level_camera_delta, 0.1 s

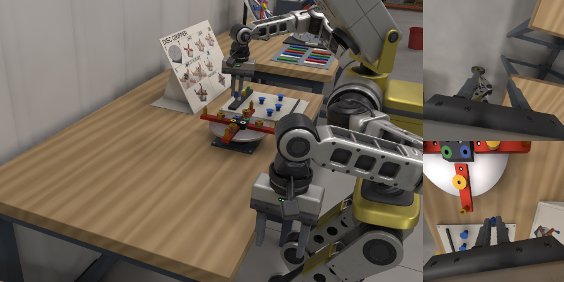R 115 549 1464, 0 100 0, -99 0 17, 13. L 145 501 600, 0 100 0, -93 0 37, 61. Base. Camera 662, 2 45 89, 100 -5 0

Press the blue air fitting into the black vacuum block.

R498488441500473500488 L500500500500500500500 B500500500
